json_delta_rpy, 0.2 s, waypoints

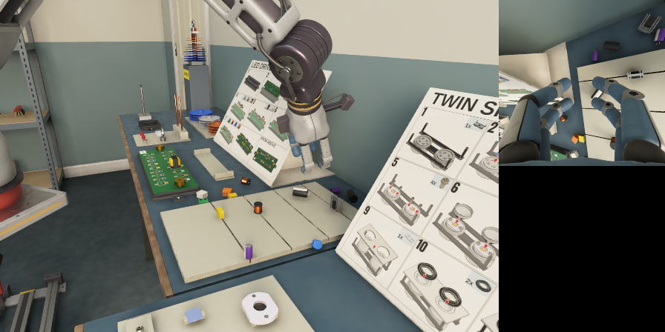R 609 -586 102, 54 -1 -84, -71 -54 -45, 31, tips 18 -23 146, 18 24 147, -18 23 146, -18 -23 147. Base. Camera -45 -692 339, 87 32 -37, 35 -94 0

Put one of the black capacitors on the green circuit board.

{"arm": {"position": {"x": 3.6, "y": 5.3, "z": 1.1}, "rotation": {"roll": -7.8, "pitch": 5.0, "yaw": 16.7}, "thumb": {"thumb_x": 0.0, "thumb_y": -0.2, "thumb_z": 0.1}, "index": {"index_x": 0.0, "index_y": -0.1, "index_z": 0.1}, "middle": {"middle_x": 0.0, "middle_y": 0.3, "middle_z": 0.1}, "ring": {"ring_x": 0.0, "ring_y": 0.1, "ring_z": 0.1}}}
